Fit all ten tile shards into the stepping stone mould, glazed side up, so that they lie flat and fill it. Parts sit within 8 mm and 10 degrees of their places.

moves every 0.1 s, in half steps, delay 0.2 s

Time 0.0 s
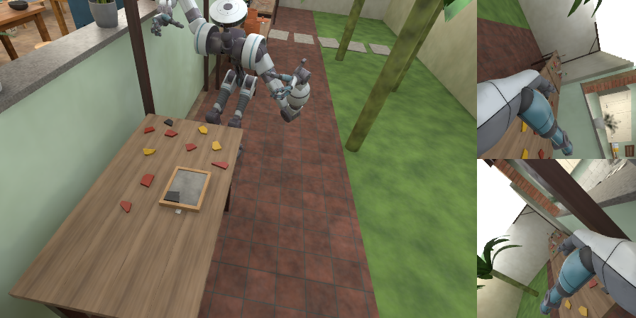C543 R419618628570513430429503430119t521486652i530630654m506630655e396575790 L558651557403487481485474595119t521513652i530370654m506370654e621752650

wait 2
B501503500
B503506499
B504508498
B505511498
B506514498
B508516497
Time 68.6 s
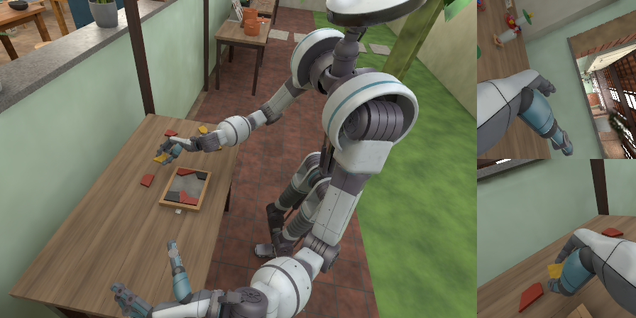C543 R430719473438557446431492572023t521527653i522586655m509555580e564692566 L459651315434487574574474562119t521513652i530370654m506370654e590709358

R571508426500438504500e476442561
R559516438499454503500e479464535
R541524456500470500500e489486514
R522518476500484500500e495496504
hold
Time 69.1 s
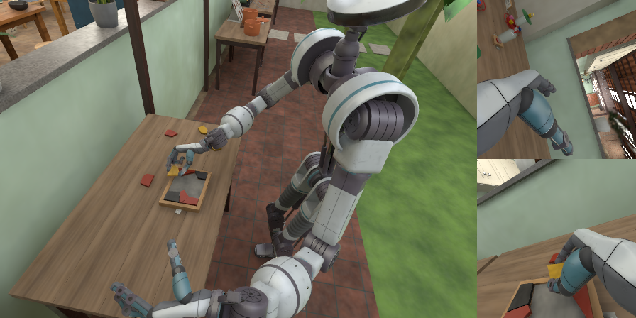C543 R448721455468557424405488530023t521527653i522586655m509555580e561682578 L459651315434487574574474562119t521513652i530370654m506370654e590709358

Rt501506499i501494499m500500499
Rt501504500i501496500m500500501
R500502500499500498500m500500503
R500502500497500499500i500496499m500499504
R502504499497500499500m500499504
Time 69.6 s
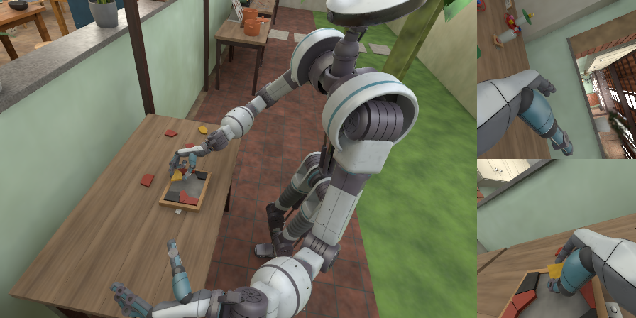C543 R450722453472557423404488526024t522526653i523587655m509555580e560681578 L459651315434487574574474562119t521513652i530370654m506370654e590709358

R502510499
R501514497
R499518498
R500518500
R500516500
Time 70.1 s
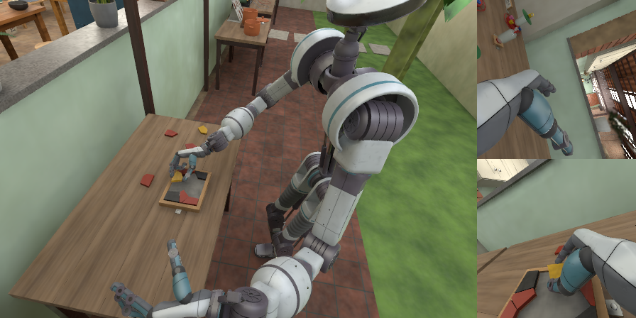C543 R450725452472556422404489526024t522526654i522586655m509554584e562683577 L459651315434487574574474562119t521513652i530370654m506370654e590709358

R501512502
R499508503
R495504504
R497502504
hold
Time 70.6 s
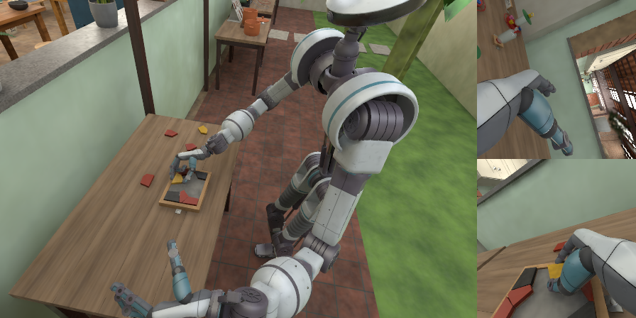C543 R450728453472556422404489526024t523526654i522586655m509554584e563684576 L459651315434487574574474562119t521513652i530370654m506370654e590709358

hold
R500500500502500499500t499502500i500498500
R498500501504500498500t500499500i500499500
R498500501502500499500i500501500
R498498501498500501500t500499500
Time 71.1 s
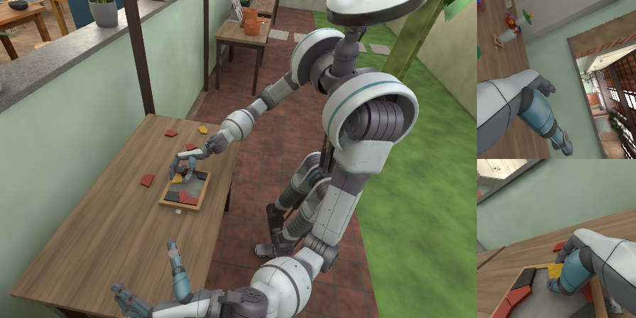C543 R449728453473557422404489526024t523526654i522587655m509554584e562684576 L459651315434487574574474562119t521513652i530370654m506370654e590709358

R500490500t500499500i500502500
R500482500498500501500t500499500
R500468500t499497500i499505500m500500502
R500464500m500500505e485480516
R500474500t499499500m500500506
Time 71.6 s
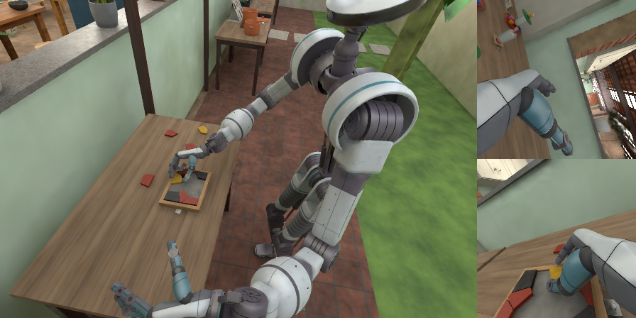C543 R449724453472556422404489526028t523524654i522589655m509554585e562683577 L459651315434487574574474562119t521513652i530370654m506370654e590709358

Rm499500505
R500502500m499500503
Rm500500502
hold
hold
R485478505499498498500t500498500i500503500
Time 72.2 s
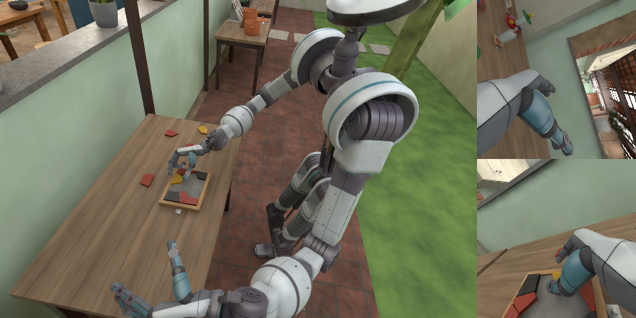C543 R449721453472556422404489526030t522523654i522593655m509554592e560681578 L459651315434487574574474562119t521513652i530370654m506370654e590709358

R463460511500494496500t500494500i500506500
R424464521501488493500t500491500i500509500e425448519
R394492529502484490500t500492500i500508500e413452504
R384520532501484488500e409456491
R392538530502484490500e412458483
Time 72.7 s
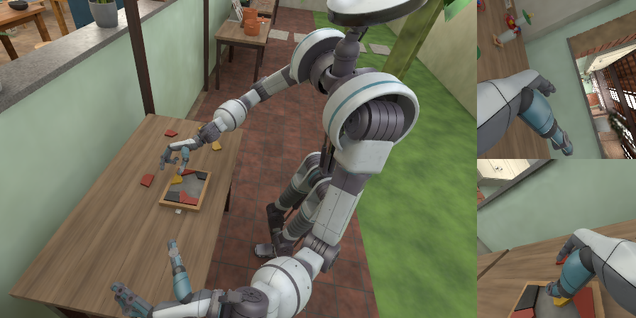C543 R436716457481557420402493519043t522515654i521602655m509554592e547672581 L459651315434487574574474562119t521513652i530370654m506370654e590709358

R418550524503488492500e430472479
R446552517e450484480
R473536509e473494486
Re490498494
R500502500
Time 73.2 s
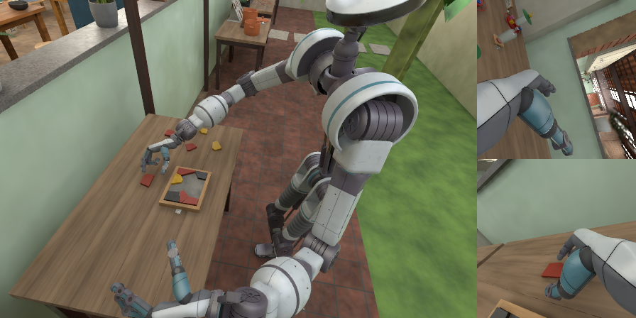C543 R418727462491559420401499511045t522513654i521603655m509554592e531665577 L459651315434487574574474562119t521513652i530370654m506370654e590709358

hold
hold
hold
R499500498
hold
R499500498
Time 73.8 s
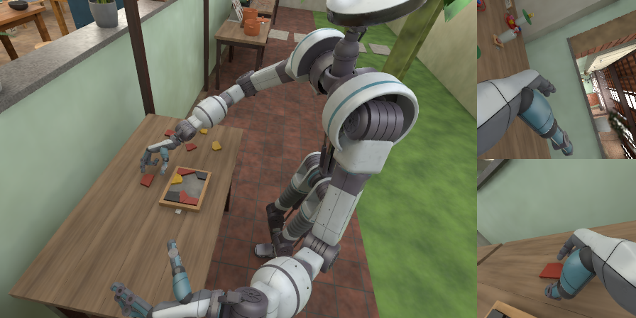C543 R418727462490559420401499511045t522513654i521603655m509554592e531665577 L459651315434487574574474562119t521513652i530370654m506370654e590709358

hold
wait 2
R490502489502498499500t500503499i500497500
R480504476t500505499i500495500
R471512467504498498500
R474524468t499505500i500495500
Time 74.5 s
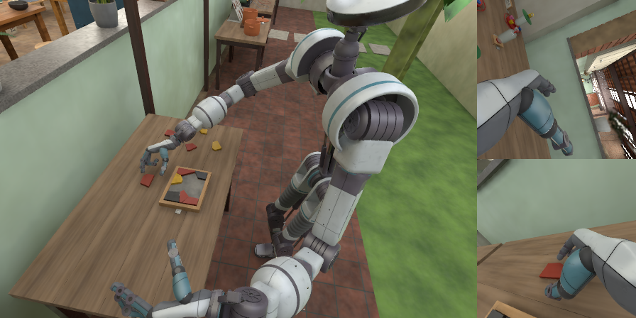C543 R417727460491560420401499510043t522515653i521602655m509554592e528665575 L459651315434487574574474562119t521513652i530370654m506370654e590709358

R481528480504500500500i500495500
R494528492t500504500i500495500
R500518500t500503500i500495500
R501508502496500502500t500503500i500495500
R498502501496500500500t500503500i501495500
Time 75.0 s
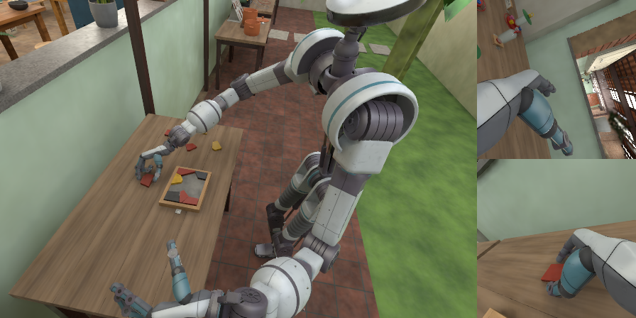C543 R412733455492562422400499509033t521521653i522594655m509554592e524667569 L459651315434487574574474562119t521513652i530370654m506370654e590709358

R500502500496500500500t500504500i501495500
Rt499504500i500500499
R500502500498500501500t500501500i500498500
Rt500504499i501494499m500500498
R500500500t500507499i501490499m500499496
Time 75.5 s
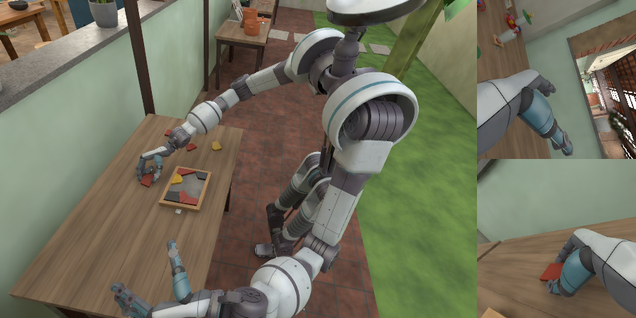C543 R412734455492559420400499509028t522524653i522590654m509554592e524667569 L459651315434487574574474562119t521513652i530370654m506370654e590709358

R500498500t500508499
R500482500i501491499m500500496
R502460499i501492499m500500496
R508428498499500498500m500500496
R525414497500502496500i501493499m500500496
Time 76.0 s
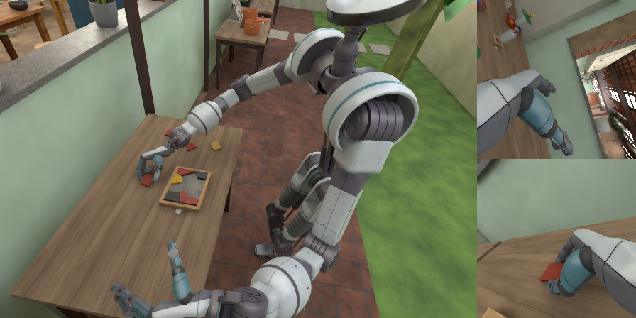C543 R412732455492559420400499509026t522524653i522588655m509554587e524667570 L459651315434487574574474562119t521513652i530370654m506370654e590709358

R564434494500502496500t501507499m500500496
R607472486499502494500m500500496
R628496485499502494500m500501497e588538531
R632500483497502495500m500501498e586534527
R630504484497502495500e586528523
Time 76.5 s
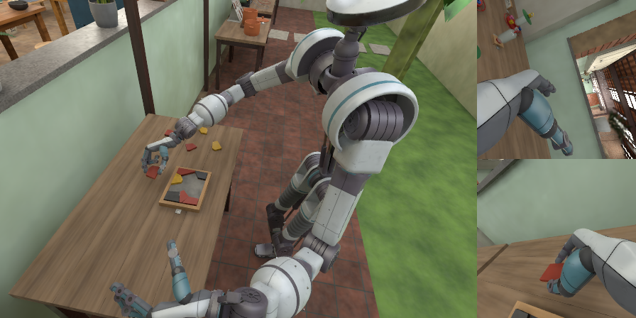C543 R428718453492560420401503512026t521524653i522588655m509554581e538669578 L459652315434487574574474562119t521513652i530370654m506370654e590709358

R630508484499502494500m500501499e587528520
R626506481499502494500e583524515
R621516484499500494500
R595520485
R565526491499500498500
